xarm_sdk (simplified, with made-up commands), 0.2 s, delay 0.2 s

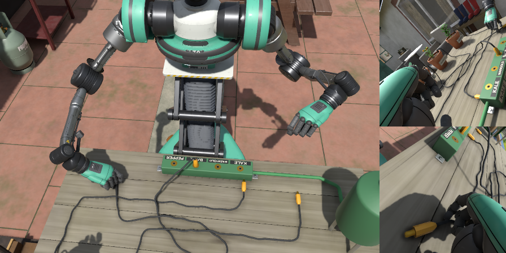R 526 -286 6, 0 0 -100, -3 100 0, 36, tips 14 11 116, 15 81 117, 6 43 74, -10 40 66, -21 39 60. L 400 347 197, 28 -30 -91, -60 68 -41, 18, tips 17 -24 106, 17 -70 108, 6 -43 74, -10 -40 66, -21 -39 60. Base. Camera 1066 112 1035, -62 -10 -78, -11 99 -4
right.set_servo_cartesian([525.6, -286.1, 6.4, 179.7, 0.3, -178.2])
right.set_gripper_position(320)
right.move_thumb(14.3, 11.0, 115.7)
right.move_index(15.1, 80.8, 117.1)
right.move_middle(5.9, 43.4, 73.8)
right.move_ring(-10.0, 40.3, 65.9)
right.move_little(-21.4, 39.3, 59.6)
left.set_servo_cartesian([400.0, 347.4, 196.9, -155.7, 0.8, -138.1])
left.set_gripper_position(156)
left.move_thumb(17.2, -24.0, 106.4)
left.move_index(16.9, -69.7, 107.9)
left.move_middle(6.3, -43.5, 74.4)
left.move_ring(-9.9, -40.1, 66.3)
left.move_little(-21.4, -39.3, 59.7)
base.move(0.0, 0.0, 0.0)

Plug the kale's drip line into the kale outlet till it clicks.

right.set_servo_cartesian([525.9, -285.1, 0.4, 180.1, 0.1, -178.0])
right.set_gripper_position(422)
right.move_thumb(14.8, 5.5, 117.1)
right.move_index(14.4, 92.5, 120.0)
right.move_ring(-10.1, 40.4, 66.2)
right.move_little(-21.1, 39.3, 59.6)
left.set_servo_cartesian([401.5, 347.8, 195.9, -155.7, 0.7, -138.0])
left.set_gripper_position(159)
left.move_thumb(17.2, -23.9, 106.4)
left.move_index(16.5, -69.8, 107.9)
left.move_middle(6.3, -44.0, 73.8)
left.move_ring(-10.0, -40.9, 66.3)
left.move_little(-21.0, -39.3, 59.0)
base.move(0.1, 0.0, 0.0)
